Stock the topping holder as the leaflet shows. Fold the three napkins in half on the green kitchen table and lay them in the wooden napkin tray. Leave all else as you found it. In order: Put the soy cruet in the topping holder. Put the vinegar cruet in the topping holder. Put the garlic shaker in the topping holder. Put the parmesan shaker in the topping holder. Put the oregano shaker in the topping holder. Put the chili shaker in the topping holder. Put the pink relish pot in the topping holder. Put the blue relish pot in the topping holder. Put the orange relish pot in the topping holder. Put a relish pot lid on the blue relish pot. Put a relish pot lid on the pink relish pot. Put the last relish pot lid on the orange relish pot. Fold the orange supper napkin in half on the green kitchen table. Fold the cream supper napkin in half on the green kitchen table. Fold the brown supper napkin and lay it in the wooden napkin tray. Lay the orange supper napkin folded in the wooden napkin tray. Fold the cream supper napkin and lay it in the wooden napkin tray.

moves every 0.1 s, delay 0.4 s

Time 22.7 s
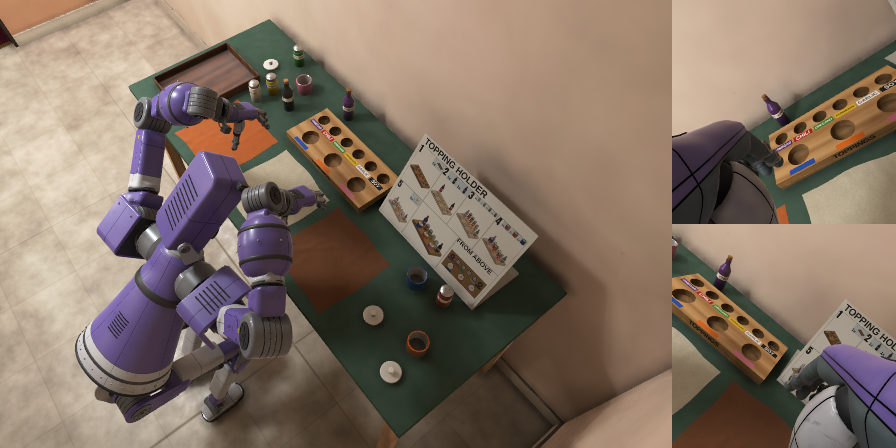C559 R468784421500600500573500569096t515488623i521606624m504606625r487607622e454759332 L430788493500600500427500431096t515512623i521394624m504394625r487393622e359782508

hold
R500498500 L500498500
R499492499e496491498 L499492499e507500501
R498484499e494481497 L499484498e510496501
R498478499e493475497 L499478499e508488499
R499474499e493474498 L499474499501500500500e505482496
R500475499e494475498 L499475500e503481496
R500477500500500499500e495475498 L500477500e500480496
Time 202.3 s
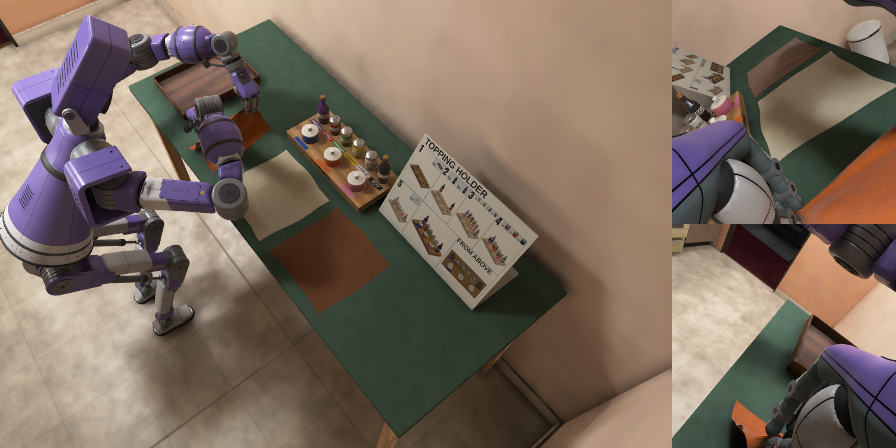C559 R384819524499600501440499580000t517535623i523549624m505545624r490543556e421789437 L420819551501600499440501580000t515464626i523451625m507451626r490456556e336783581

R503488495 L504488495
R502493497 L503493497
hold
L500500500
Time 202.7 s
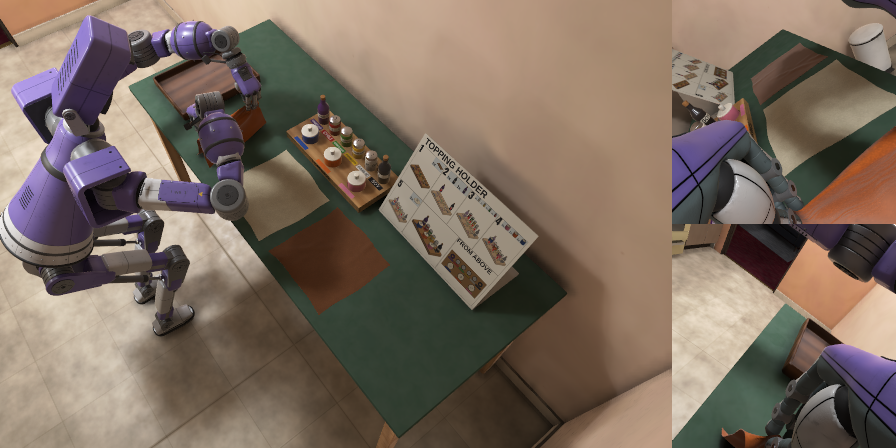C559 R386814522499600501440499580000t517535623i523549624m505545624r490543556e421787435 L422814549501600499440501580000t515464626i523451625m507451626r490456556e338780580

R500500500
hold
hold
R497502504 L497502504501500500500
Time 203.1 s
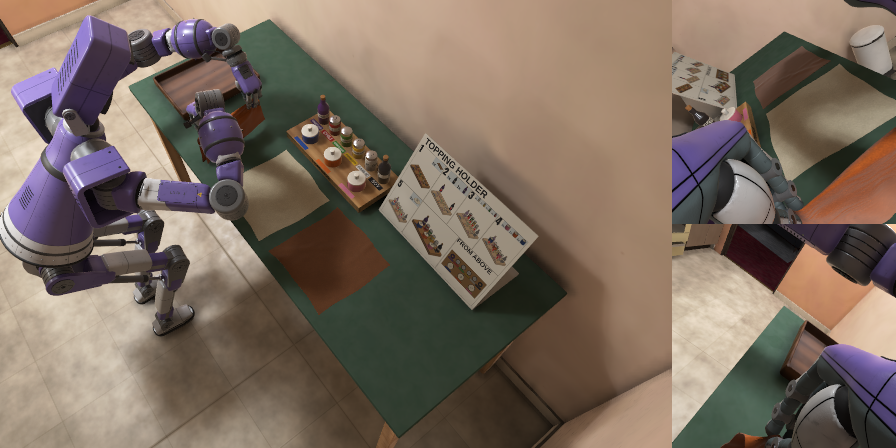C559 R386812521499600501440499580000t517535623i523549624m505545624r490543556e421786434 L423811547501600499440501580000t515464626i523451625m507451626r490456556e340778578

R494505508500501500500 L494505509
R492507511 L492506511
R492507511 L492506510
R493507510 L492507510
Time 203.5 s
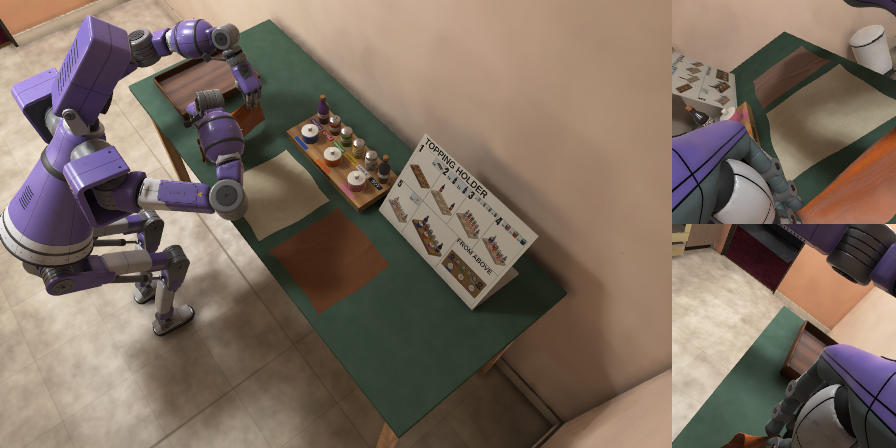C559 R386812521499600501440499580000t517535623i523549624m505545624r490543556e421786435 L422812548501600499440501580000t515464626i523451625m507451626r490456556e339778579

R492508510 L492509510
R492509511e500501510 L492510511
R492511511 L492511511
R492511511 L492512511
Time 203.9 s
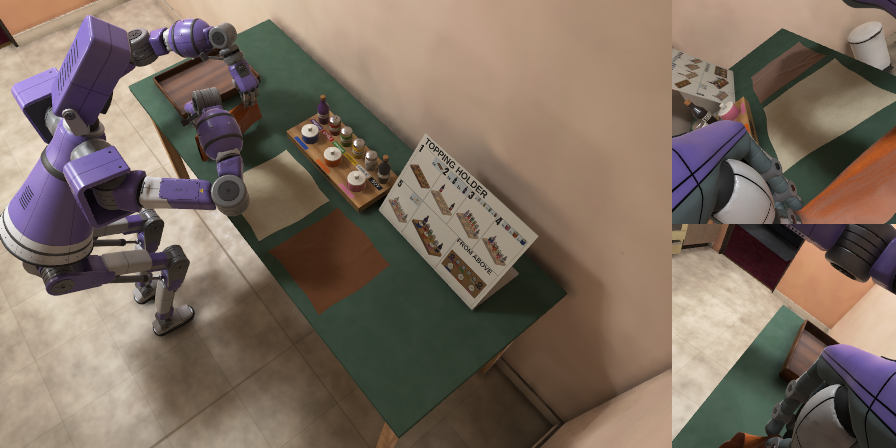C559 R383814525499600501441499581000t517535623i523549624m505545624r490543556e421787439 L420814552501600500440501580000t515464626i523451625m507451626r490456556e337780581

R491513511 L492512511
R491513512 L491512512
R491513512 L491513512
R491513512 L491514513
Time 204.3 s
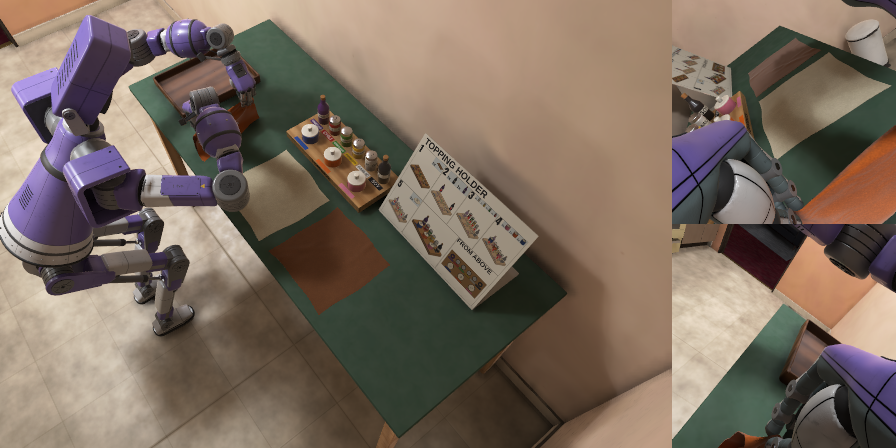C559 R380818530499600501441499581000t517535623i523549624m505545624r490543556e421788443 L416818556501600500440501580000t515464626i523451625m507451626r490456556e333782584

R491513512 L491513512
R491513512 L491513512e489504506
R491514512 L491513512
R491513512 L491513512
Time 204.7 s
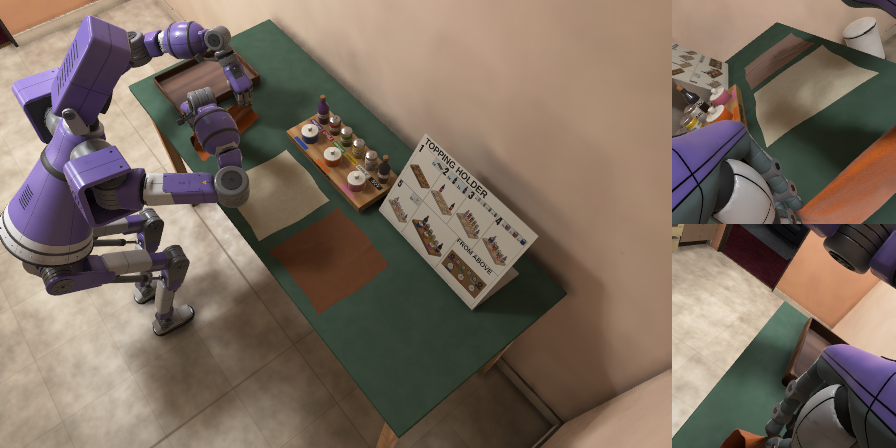C559 R376824535499600501441499581000t517535623i523549624m505545624r490543556e421791449 L412824561501600500440501580000t515464626i523451625m507451626r490456556e329786587

R492512511 L492513511
R492512510 L492512511
R492512510e497504510 L492512511
R493511510e497503509 L493511510
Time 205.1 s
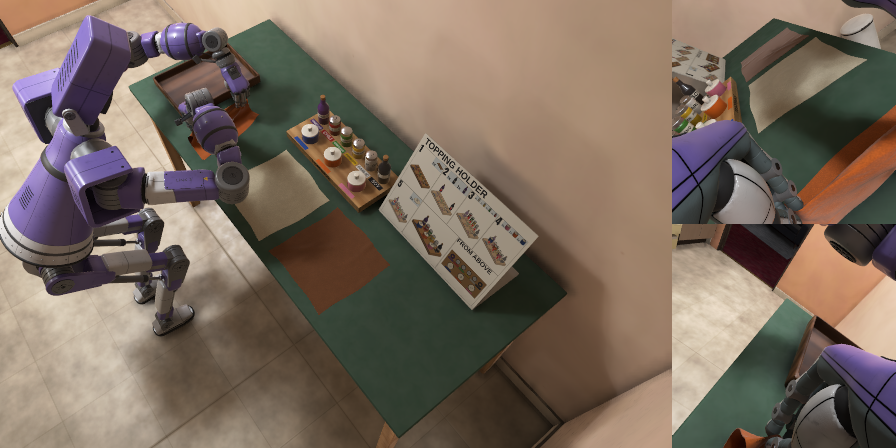C559 R372830540499600501441499581000t517535623i523549624m505545624r490543556e419795456 L408830567501600500440501580000t515464626i523451625m507451626r490456556e323789589

R493510509e497504509 L493511510
R493510509 L493511509
R493510509 L493510509
R493510509 L494509508
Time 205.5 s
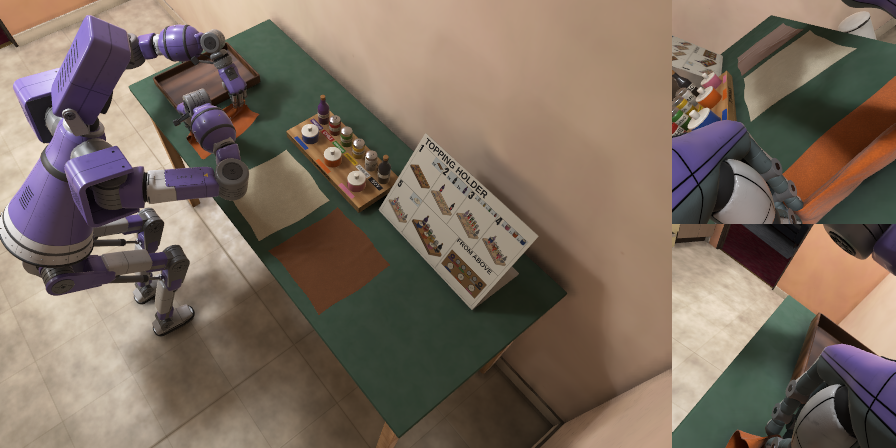C559 R369835545499600501441499581000t517535623i523549624m505545624r490543556e418797460 L405835572501600500440501580000t515464626i523451625m507451626r490456556e320791591

R495509507 L494508508
R496505504 L496506505
R499502502
hold
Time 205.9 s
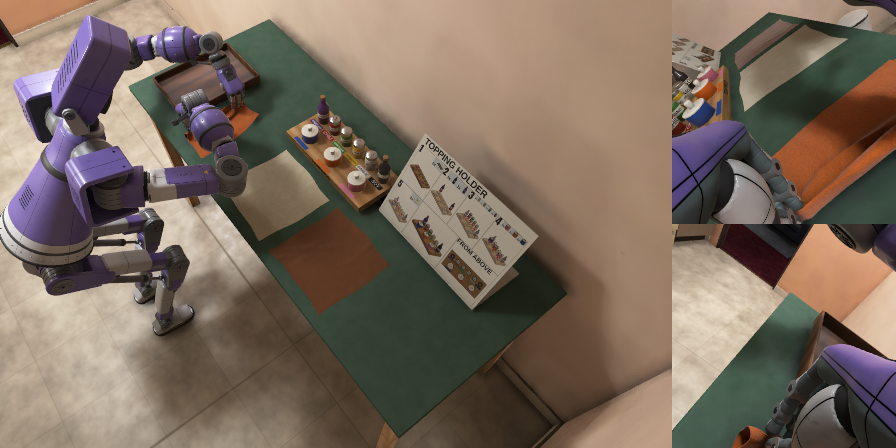C559 R366839549499600501441499581000t517535623i523549624m505545624r490543556e416799465 L402839575501600500440501580000t515464626i523451625m507451626r490456556e317793592

hold
Li499504499m498507496
Rt499503500i500503501m501503500r500499502 Lt501490497i500499500m499502498r500501502
Rt499497501i501511502m501513501r500498506 Lt500501498i500490501m499491499r500501505
Rt498493501i501516501m501520501r500498508 Lt500508499i501485500m500484499r500504508
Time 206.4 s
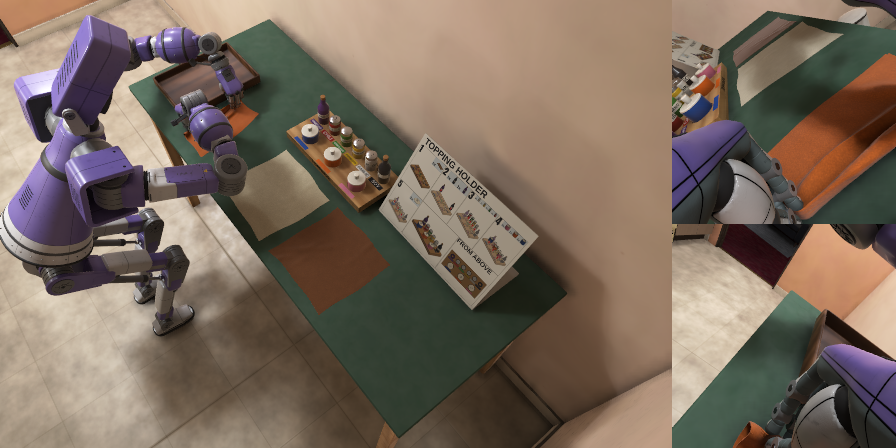C559 R365841550499600501441499581000t517535623i523549624m505545624r490543556e415800466 L401841577501600500440501580000t515464626i523451625m507451626r490456556e316794592

Rt499492501m500517501r500500507 Lt500511499i500484500m499485499r500502508
Rr500500505 Lt500508500i500491500m500491500
hold
Rr500499501 Lr500500501
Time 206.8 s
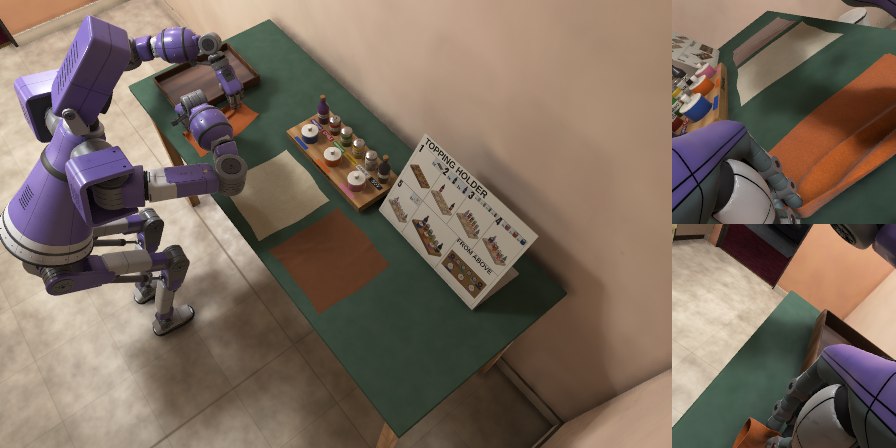C559 R365841550499600501441499581004t516534624i524555625m506552625r490541560e415800466 L401841577501600500440501580001t515462624i524446626m507446625r490458559e316794592

hold
hold
hold
R499493500t500498500i500503500m500503500 L500493500t500503500i500497500m500497500
R499486501t500492500i500509500m500508500 L500486501t500509500i500491500m500491500
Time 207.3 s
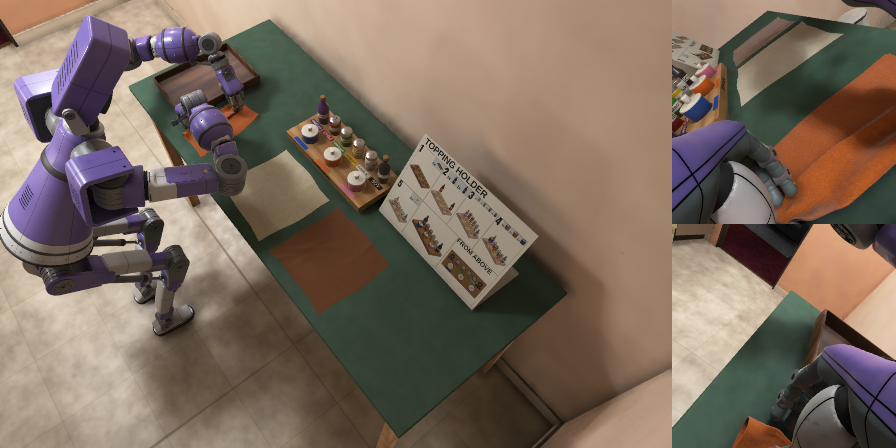C559 R365841550499600501441499581023t515528624i524565625m506566626r490540566e416800466 L401841577501600500440501580023t515472624i524434625m506434625r490460566e316794592

R499481501501499500500t500491500i500509500m500509500 L500481501
R499480501 L499480501499500500500
R499478501 L499478501e500488502
R499477501 L500478501e500488501
R499478500 L500478500e501488501
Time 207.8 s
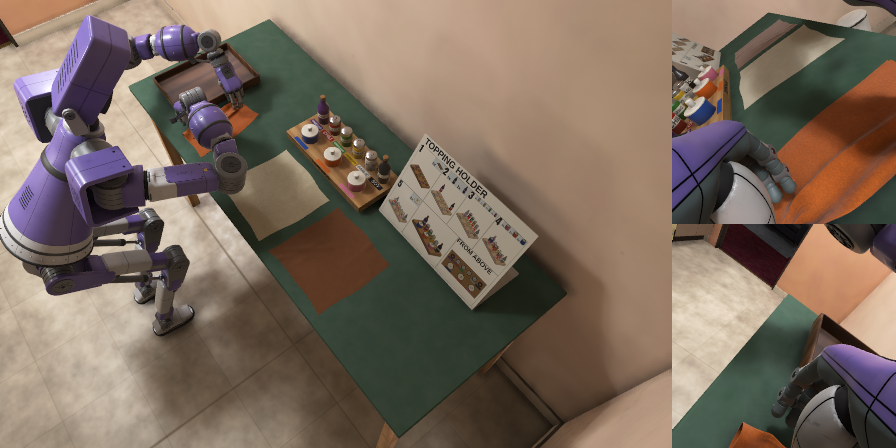C559 R365836550499600501441499580036t515521624i524573625m506573626r490540566e416798467 L401836577501600500440501580037t515479624i524427626m506427625r490460566e316792592

R500479500 L500479500
R500482500 L500482500
R500484500 L500484500
R500490500 L500490500
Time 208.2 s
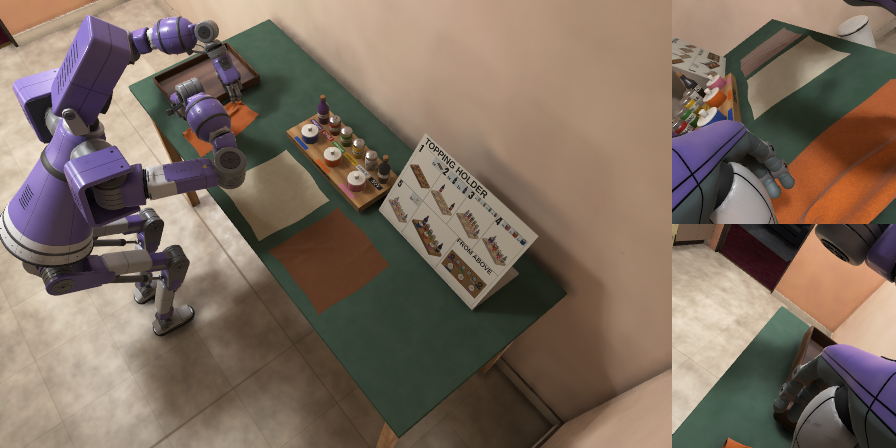C559 R364827550499600502440498580041t515519624i524575625m506575626r490540566e416793468 L401827577501600499440501580041t515481624i524425626m506425625r490460566e317788593

hold
hold
hold
B500499500
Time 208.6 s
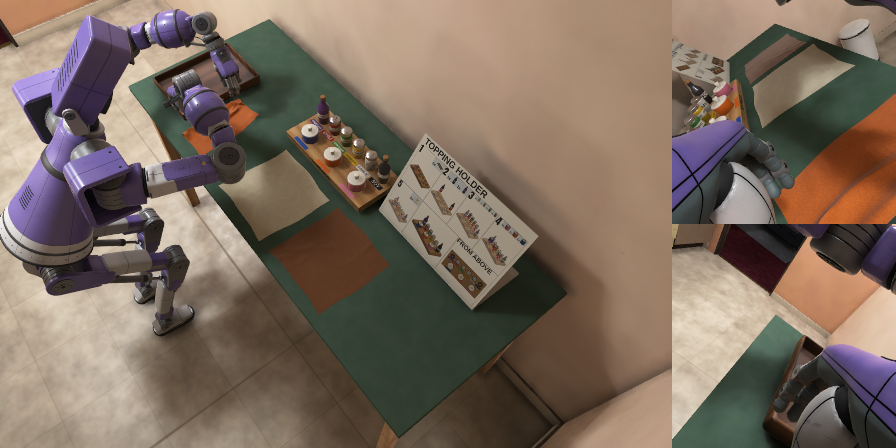C559 R364820550499600502440498580041t515519624i524575625m506575626r490540566e417789469 L401820577501600499440501580041t515481624i524425626m506425625r490460566e317785593

R500500500 B500496500
B500492500
B500487500
B500483500
B500479500
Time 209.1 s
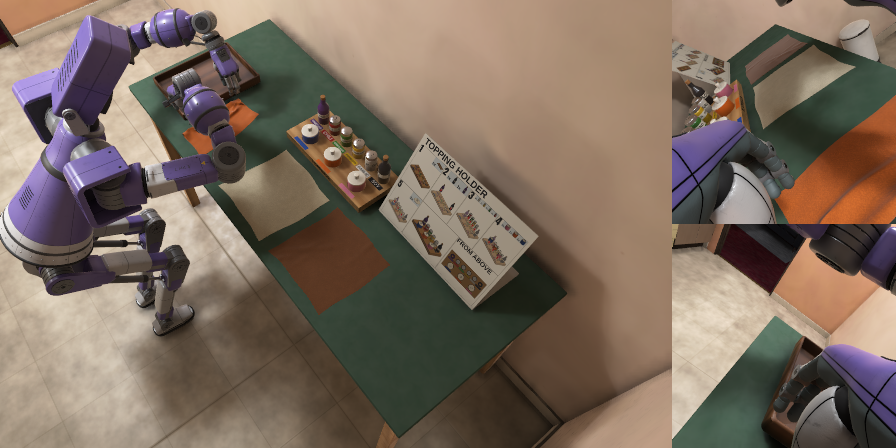C559 R365820550499600502440498580041t515519624i524575625m506575626r490540566e417789469 L401820577501600499440501580041t515481624i524425626m506425625r490460566e317785593

B500475500
B500472501
B500469501
B500467500
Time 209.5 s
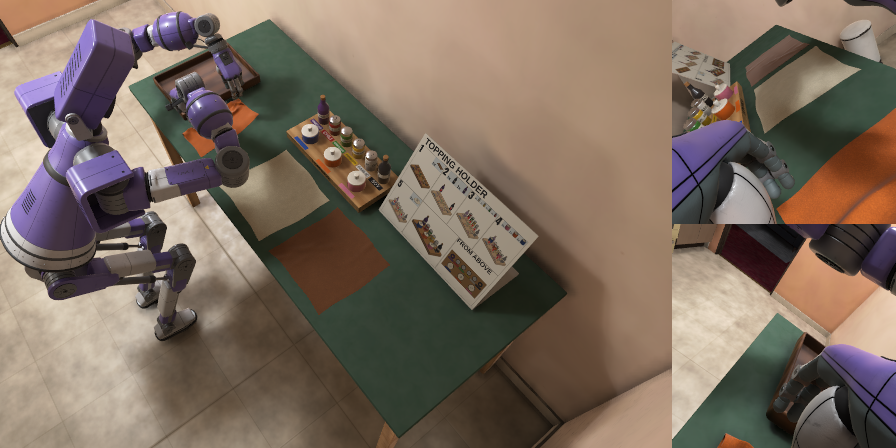C559 R368820545499600501440498580041t515519624i524575625m506575626r490540566e420789465 L404820572501600499440501580041t515481624i524425626m506425625r490460566e320785589

B500465500
B500463500
B500461501
B501460500
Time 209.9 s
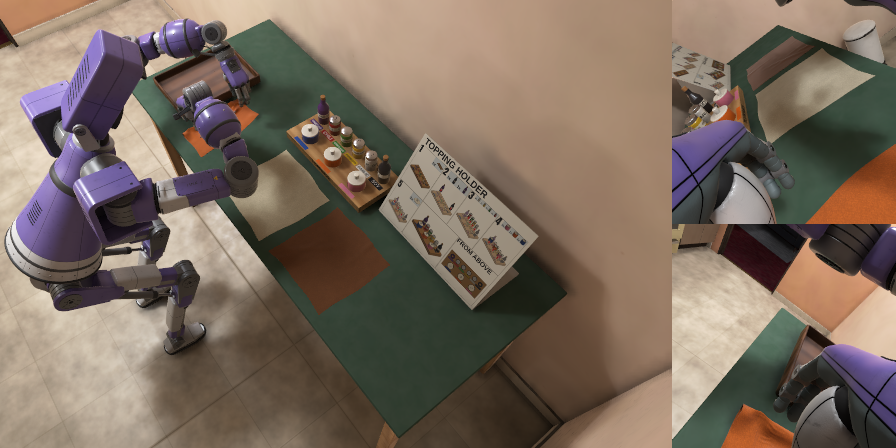C559 R375820536499600501440498580041t515519624i524575625m506575626r490540566e426789456 L411820563501600499440501580041t515481624i524425626m506425625r490460566e327785580

B501461500
B500461500
B500462501
B500463501
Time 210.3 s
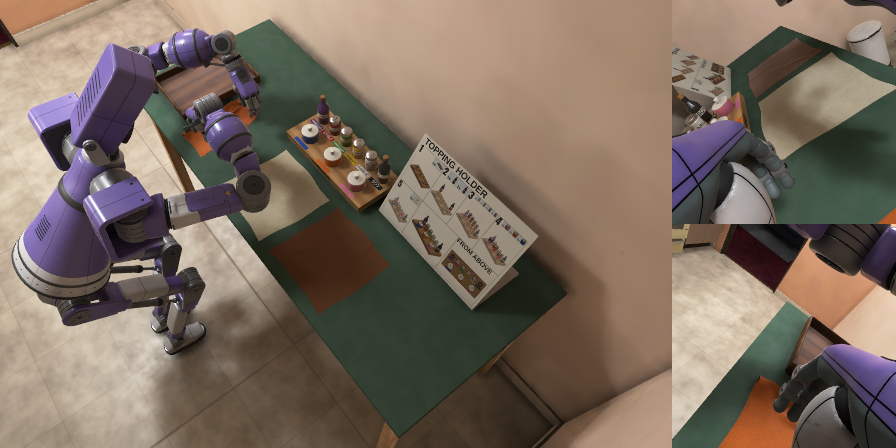C559 R385820523499600502440498580041t515519624i524575625m506575626r490540566e436789443 L421820550501600499440501580041t515481624i524425626m506425625r490460566e336785567

B500465500
B500468500
B500471500
B500475500
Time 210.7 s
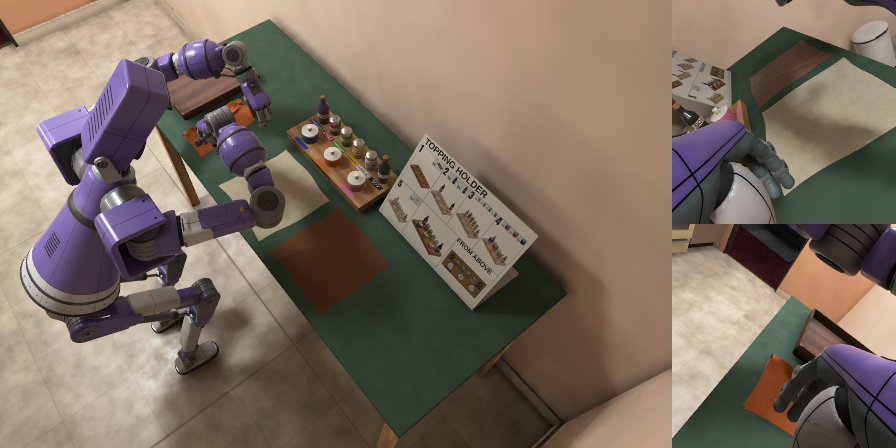C559 R394820510499600502440498580041t515519624i524575625m506575626r490540566e445789431 L430820537501600499440501580041t515481624i524425626m506425625r490460566e346785554

B500477500
B500481500
B500485501
B500490500
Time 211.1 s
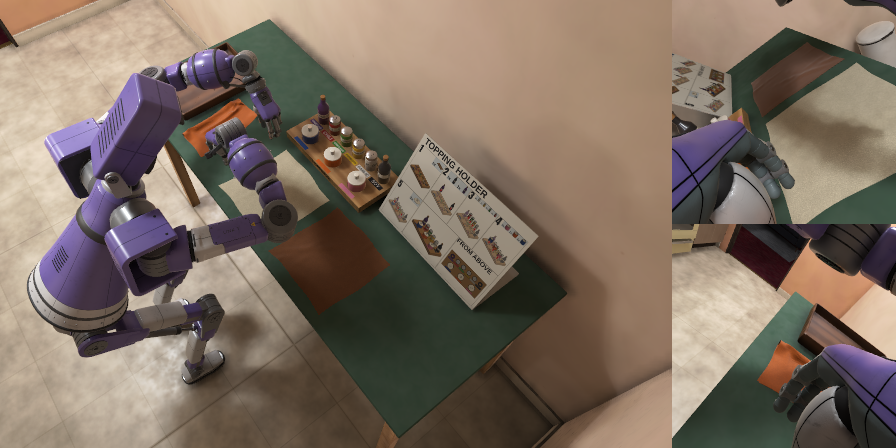C559 R403820498499600502440498580041t515519624i524575625m506575626r490540566e455789417 L439820525501600499440501580041t515481624i524425626m506425625r490460566e355785541

B500494500
hold
hold
hold
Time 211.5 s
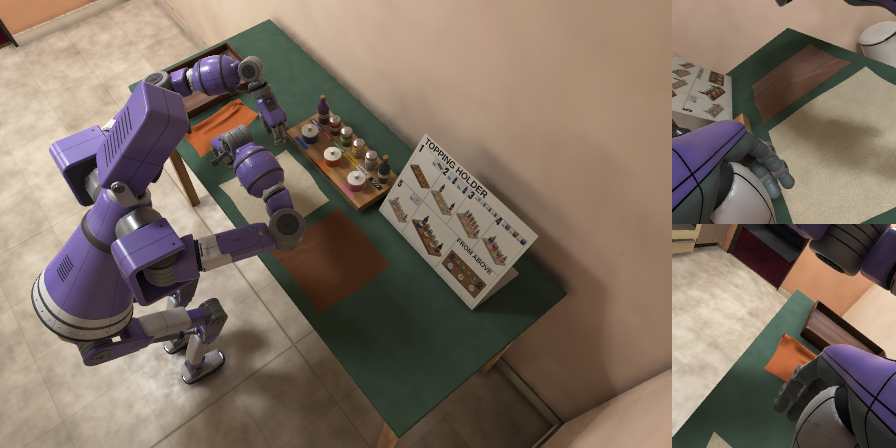C559 R407820493499600502440498580041t515519624i524575625m506575626r490540566e459789413 L443820520501600499440501580041t515481624i524425626m506425625r490460566e359785536

hold
hold
R505504493t500504500i500497500m500496500 L505504493i500501500
R509507486t500505499i499499500m500497499 L510507486t500495500i500503500m500502500r500500499
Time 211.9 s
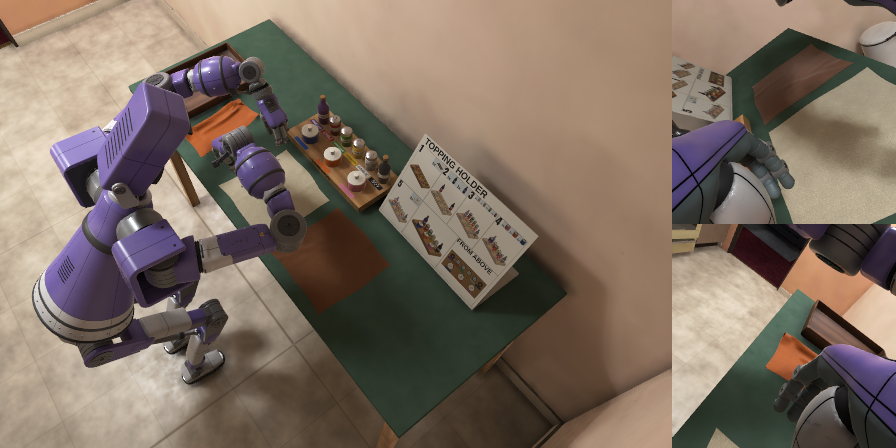C559 R407820493499600502440498580041t515519624i524575625m506575626r490540566e460789412 L443820520501600499440501580041t515481624i524425626m506425625r490460566e360785535

R513510482t500503500i500499500m500498500 L514510480t500498500r500501500
R514510481t500502500m500499500 L515510479t500498500r500501500
R515511479t500505500i500497500m500497500r500500498 L515511478t500494499i500504499m500504499r500500499
R515512478t499500500i499500500m500499500r499500500 L517512476t500499500i500501500m500501500r500499500
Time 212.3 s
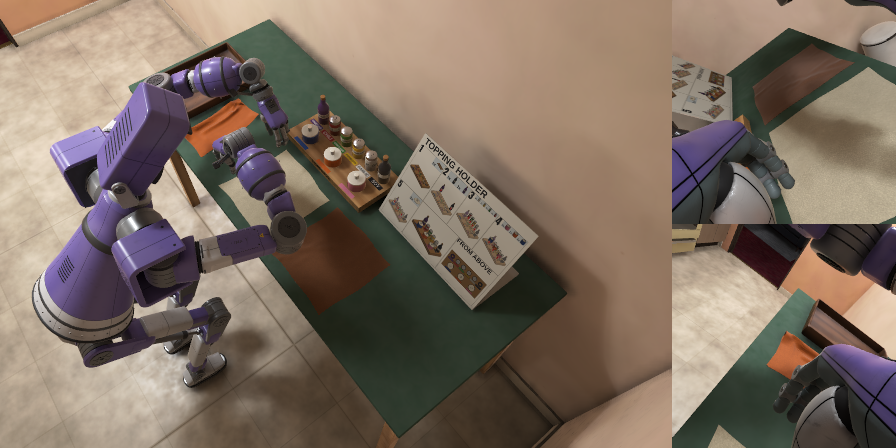C559 R408821491499600501440498580038t515520624i524573625m506573626r490540566e460790411 L444821518501600499440501580041t515481624i524425626m506425625r490460566e360785535

R516513477t500498500i500499500r500500501 L518512475t500496500i500503500m500502500r500499499
R517513476r500500501 L518513475t500503501i500499501m500499501r500500501e517502490
R516513477499500500500 L517512476i500499500
R514513480 L516512478
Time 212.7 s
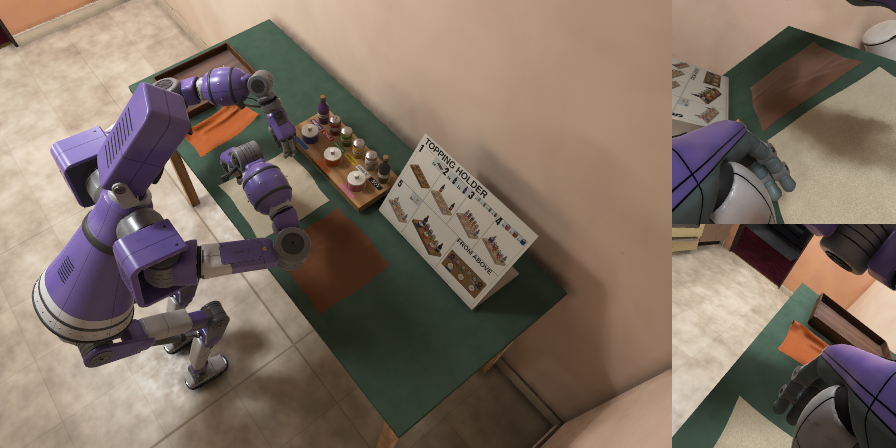C559 R415826481499600502440498580031t515525624i524572625m506571625r490540565e462794397 L452826508500600499440501580031t515475624i524430625m506429625r490460565e367788531

R510516485e499503480 L512516483t500501500
R507519491 L507520489
R504521496 L504521496
R501520499 L501521499
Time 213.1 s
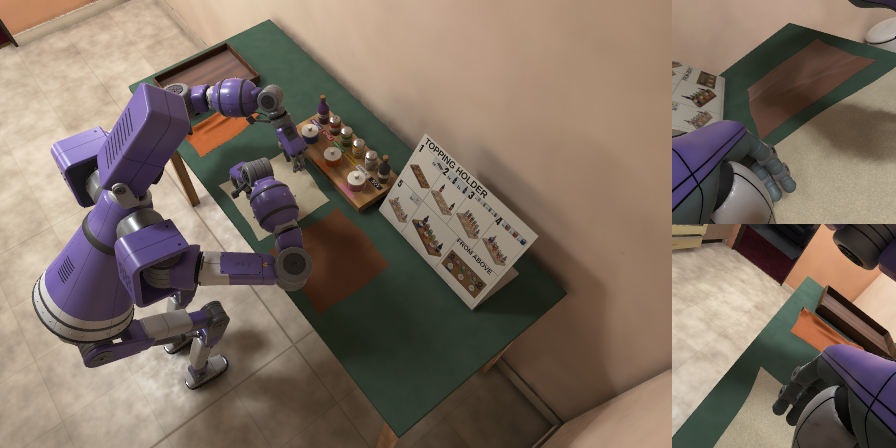C559 R421831473499600501440498580034t515522624i524572625m506571625r490540566e463796388 L458831499500600499440501580034t515477624i524429626m506428626r490460566e373789528

R500513500 L500514500
hold
hold
R500500500
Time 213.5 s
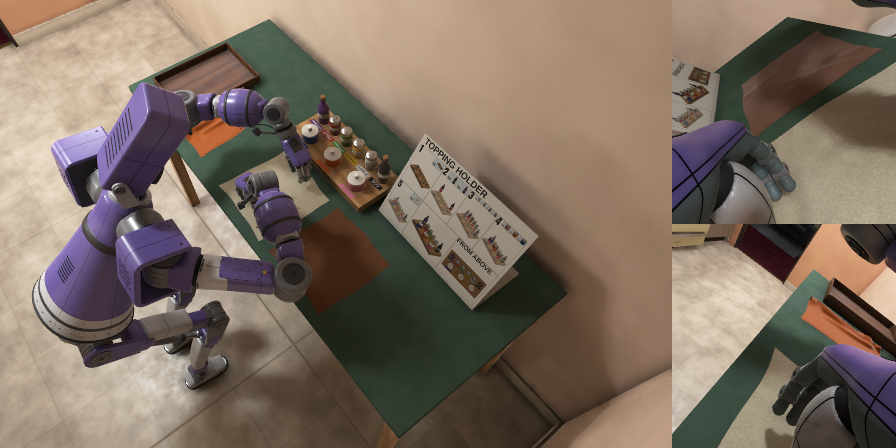C559 R423839469499600501440499580035t515522624i524572625m506571625r490540566e462799381 L461839495500600499440501580034t515478624i524429625m506428626r490460566e376793524

hold
R500501500 L500501500
R500502500 L500502500
R500503500 L500502500
R500503500 L500502500
R500503500 L500502500
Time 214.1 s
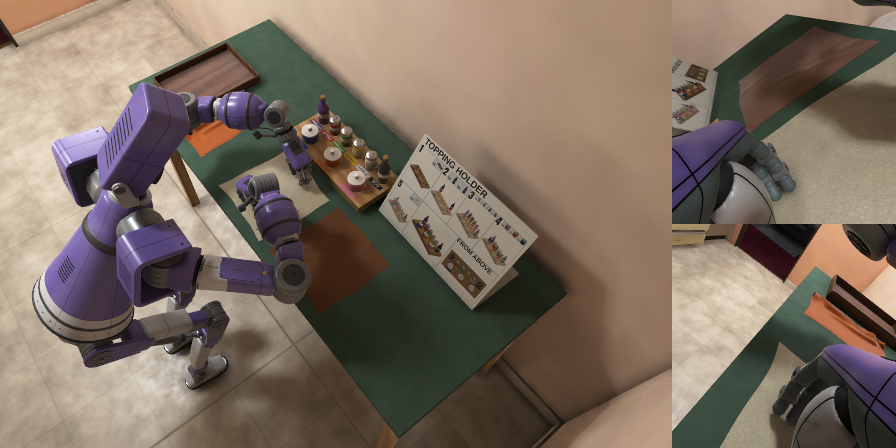C559 R423841469499600501440499580035t515522624i524572625m506571625r490540566e462800381 L461841495501600499440501580034t515478624i524429625m506428626r490460566e376795524

L500502500
R500503500 L500502500
hold
hold
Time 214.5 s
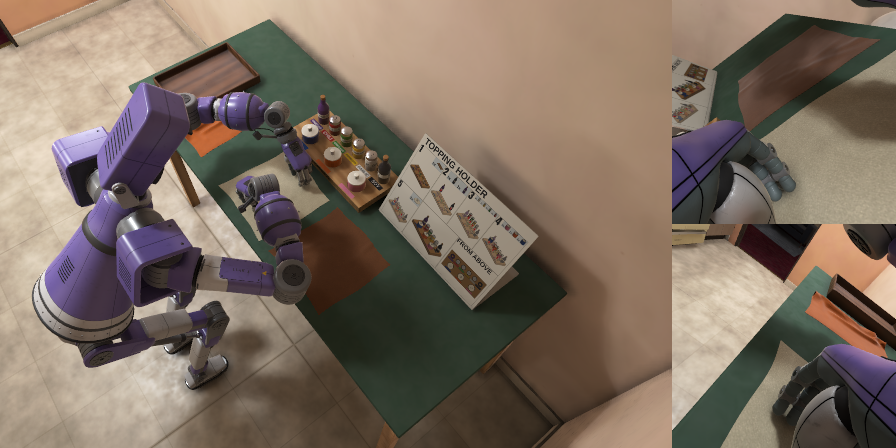C559 R423842469499600501440499580035t515522624i524572625m506571625r490540566e462801381 L461842495501600499440501580035t515478624i524429625m506428626r490460566e376795524

Rt500505500i500496500m500495500 Lt500495500i500505500m500506500
hold
Ri500496500m500495500 Li500505500m500506500
Rt500505500i500496500m500495500 Lt500494500i500505500m500506500
Rt500505500i500496500m500495500 Lt500494500i500505500m500506500
Rt500506500i500496500m500495500 Lt500493500i500505500m500506500
Rt500507500i500496500m500495500 Lt500496499i500505500m500506499
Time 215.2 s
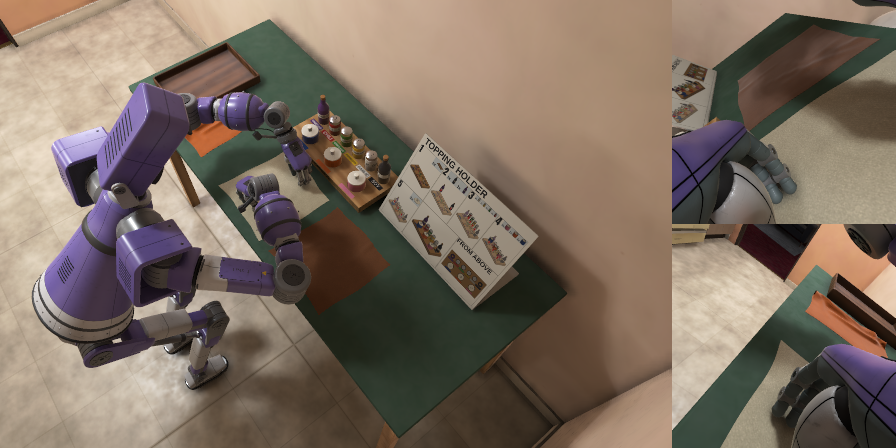C559 R423842469500600501440499580031t515522624i524569625m506568625r490540566e462801381 L461842495501600499440501580030t515477625i524432625m506432626r490460566e376795524

Rt500503499i500496500m500495500 Li500505500m500506500
Ri500496500m500495500 Li500505500m500506500
Ri500496500m500495500 Li500506500m500505500
Ri500495500m500495500 Li500506500m500506500
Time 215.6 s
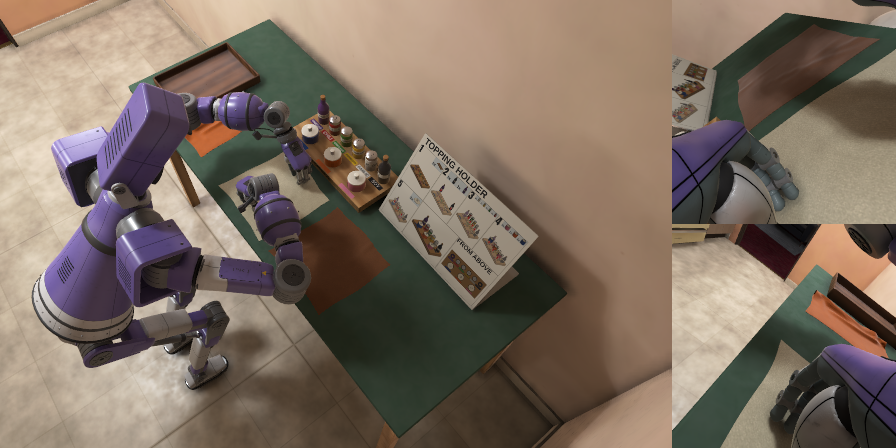C559 R423842469500600501440499580024t515523625i524564625m506561625r490540566e462801381 L461842495501600499440501580022t515476626i524439625m506440626r490460566e376795524

Rt500502500i500495500m500494500 Li500506500m500506500
Ri500495500m500499500 Li500506499m500505500
Ri500495500 Lt500494499i499502499m500502499
Ri500495500 Lt501491499i499503499m499503498r500500499
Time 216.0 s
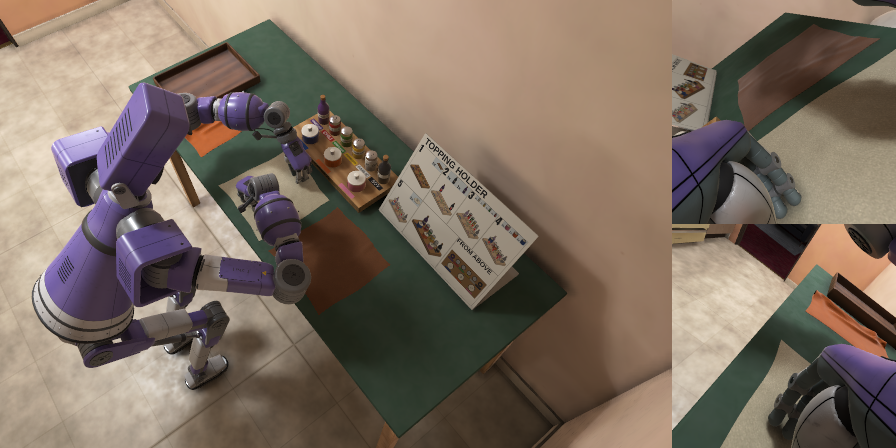C559 R423842469500600501440499580020t515523624i524560625m506556626r490540566e462801381 L461842495501600499440501580015t515476625i524444626m506447626r490460566e376795524

Ri500494499 Lt501487497i498504498m499505497r500500497
Ri499494499
Rt500507499i499498499m500497499 Li499503499m500503499r500500497
Rt500511498i499498499m500494498r500500497 Lr500500497
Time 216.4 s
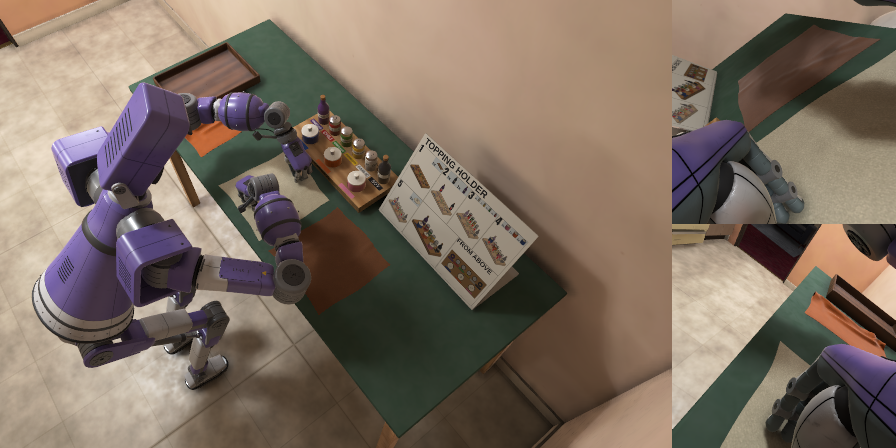C559 R423842470499600502440498580014t515525624i524554626m506555626r490540566e462801381 L461842494501600499440501580006t515472624i524451625m507452626r490460566e376795524

Rt501513497i499498499m500493497 Lm500502499
Rt501512498r500500497 Lt500494499i500503499r500500497
Ri499498499m499497499r500500497
Rt500506499 Lr500499497
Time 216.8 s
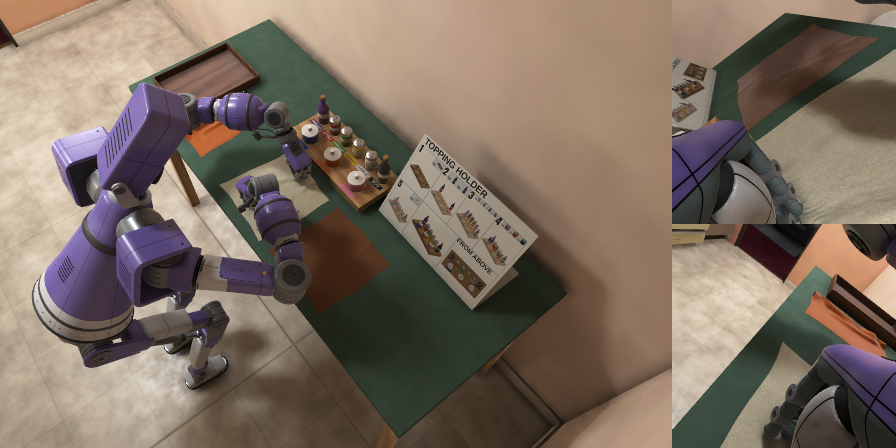C559 R423842470499600501440499580011t515525624i524547625m506555626r490540566e462801381 L461843495501600499440501580000t516464623i522454624m506456624r490460563e376795524

Rt500507499i500498500m500498500r500500497 Lt500493498i499503498
Ri500498500r500501497 Lr500499498
Ri500497499 Li499503499r500499498
Rt501508498i499497499m500498500r500501497 Lr500499499
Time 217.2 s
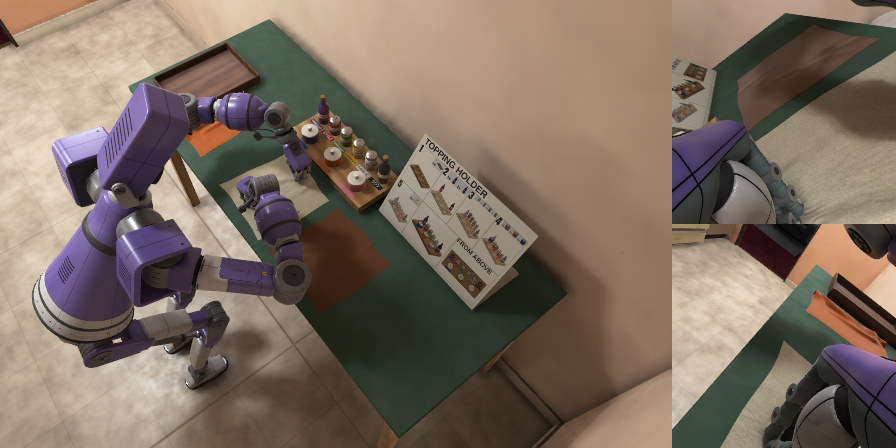C559 R423842469499600501440499580000t516534623i523546624m506548623r490540562e462801381 L461842495501600499440501580000t515464623i523454624m506456624r490460559e376795524

R500500500500500500500i499497499m500498500r500501498 Lr500499499
Rt501509498m500498500r500501498 Lr500499499
Rm500498500r500501499
Rm499497499r500501499
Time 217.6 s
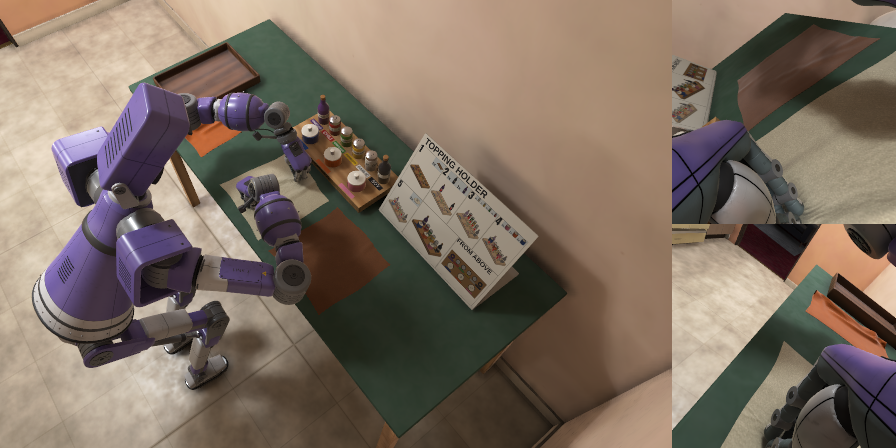C559 R423842469499600501440499580000t515534624i523545624m506546623r490541559e462801381 L461842495501600499440501580000t515464623i523454624m506456624r490458557e376795524

Rt500508498
hold
R500499500 L500498500
R500496500 L500496500
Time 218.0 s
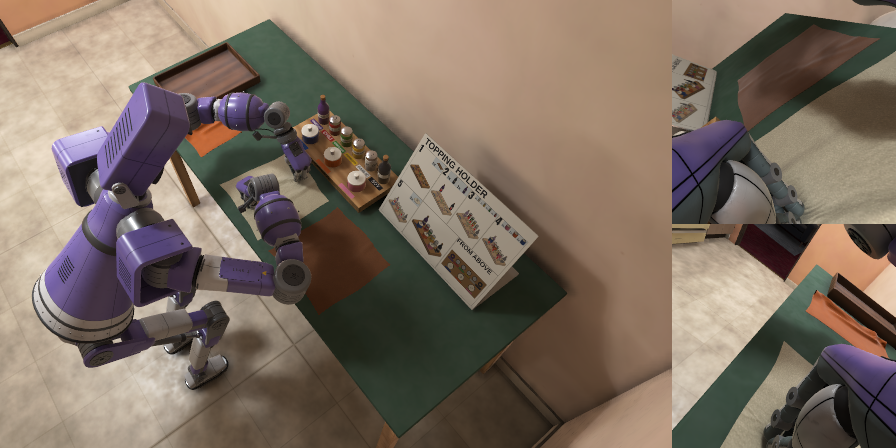C559 R423842469500600501440499580000t515537624i523545624m506545624r490543556e462801381 L461842495501600499440501580000t515463623i523455624m506456624r490457555e376795524

R500493500m500497499 L500493500
R500492500 L500493500
R500495501 L500495500
Ri499499500m500501499 L500498500i499502499m500500499
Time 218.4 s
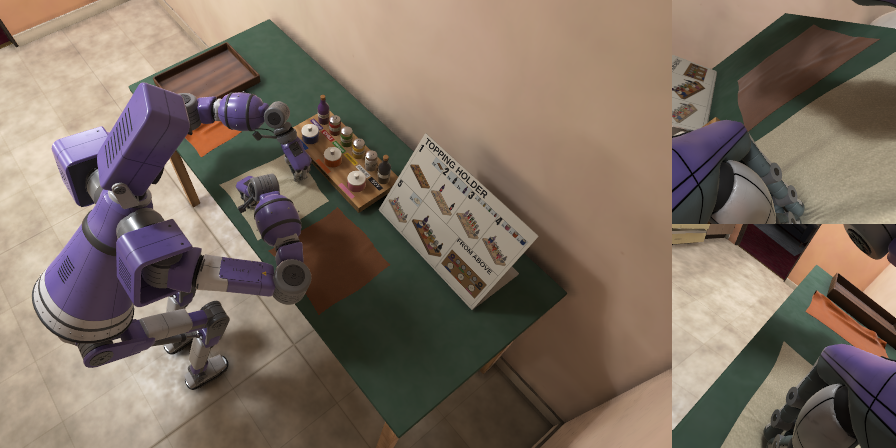C559 R423842469499600501440499580000t515537624i523545624m505545624r490543556e462801381 L461842495501600499440501580000t515463623i523455624m506456624r490457555e376795524

Rt500502499i500503500m500504500r500500501 Lt500499500i500497500m500496500r500500501
Rr500499502 Lm500496501r500501503
Ri500503501r500499503 Li501496501r500501503
Rt500499500i502509503m501505501r500499503 Lt500502500i502490503m500495501r500501503
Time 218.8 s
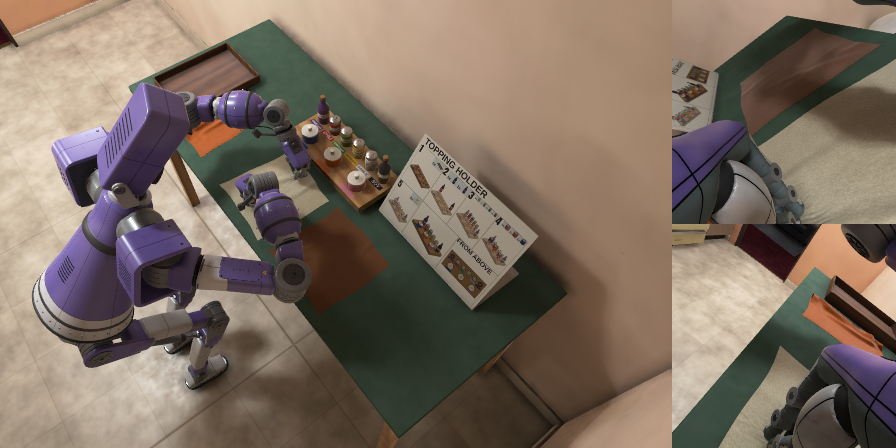C559 R423839469499600501440499580000t515537624i523545624m506545624r490543556e462800381 L461840495501600499440501580000t515463623i523455624m506455624r490457555e376794524

Rt500489501i503516503m501518502r500499505 Lt500512501i502481503m501482502r500501505
Rt500477501i501530501m501527502r500499506 Lt500522501i502470502m500473501r500502506
Rt500477500i500528499m500527500r500499506 Lt500522501i501473500m500473500r500501506
Ri499521497m500519499 Li499481498m499482499
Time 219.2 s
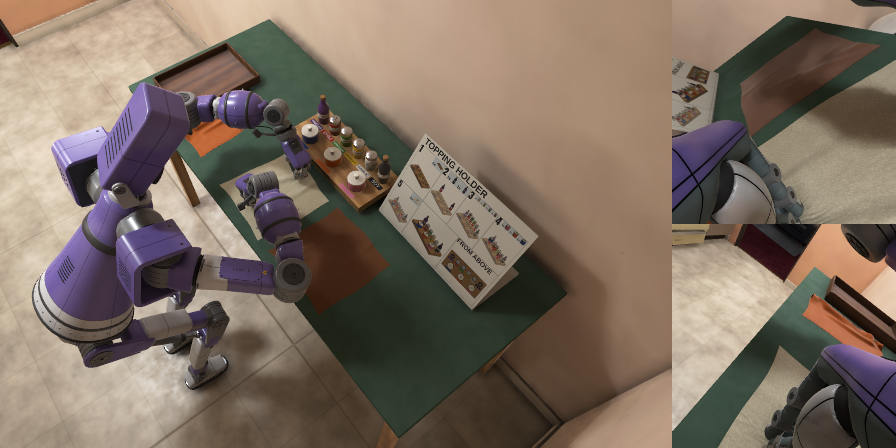C559 R423839469499600501440499580000t515537624i523548625m506549624r490542559e462800381 L461840495501600499440501580000t515464624i523453625m506451625r490458558e376794524

Rt500493500 Li499490499
Li499496499
Lm500499500
hold
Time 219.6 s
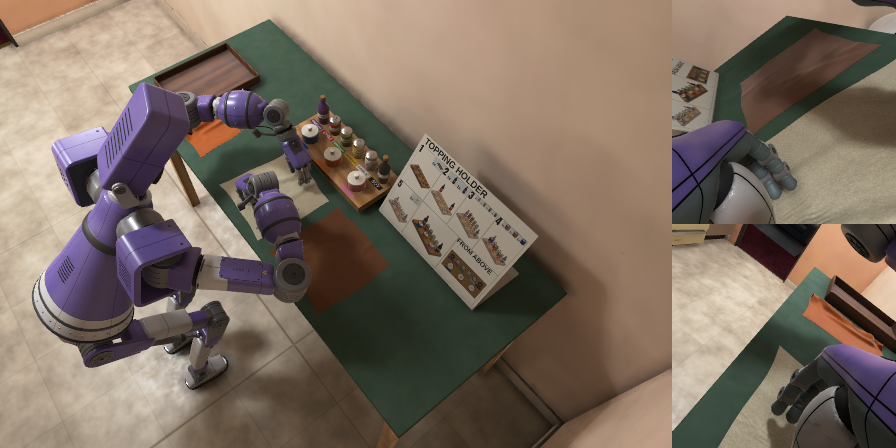C559 R423839469499600501440499580047t515515624i524576627m507577626r490540565e462800381 L461840495501600499440501580048t515486625i525424627m506423626r490460565e376794524

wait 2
R501502499 L500502500
R501504500 L500504500
R500505500 L500505500
R499505500 L500505500
R500505500 L500505500
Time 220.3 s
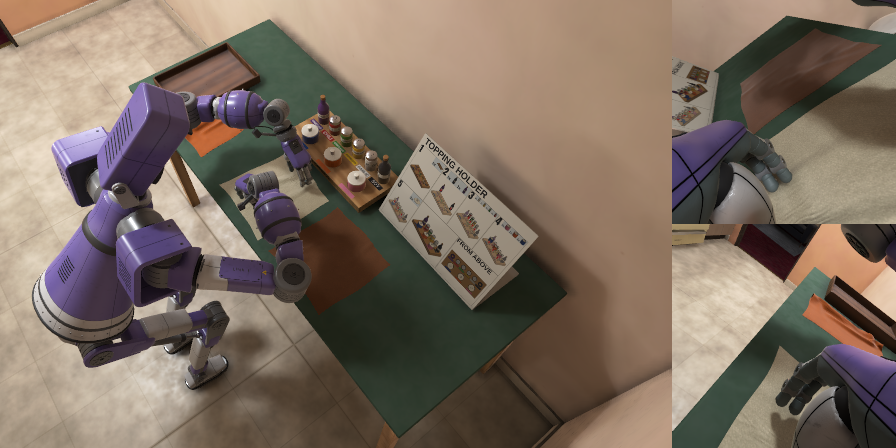C559 R423839469499600501440499580057t515510625i524583625m507583625r490540566e462800381 L461840495501600499440501580057t515490625i524418625m506417625r490460566e376794524

R500505500 L500505500
R500503500
hold
hold
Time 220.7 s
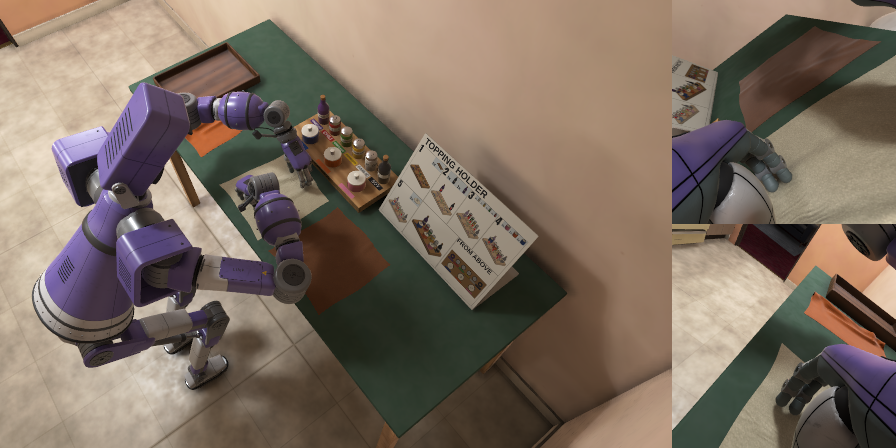C559 R423841469499600501440499580057t515510625i524583625m507583625r490540566e462801381 L461841495501600499440501580057t515490625i524418625m506417625r490460566e376795524

Rt501503500i500497500m500497500 Lt500497500i500503500m500503500
Rt501505500i500495500m500495500 Lt500495500i500505500m500505500
Ri500495500 Li500505500
Ri500495500m500495500 Li500505500m500505500
Ri500495500m500495500 Li500505500m500505500
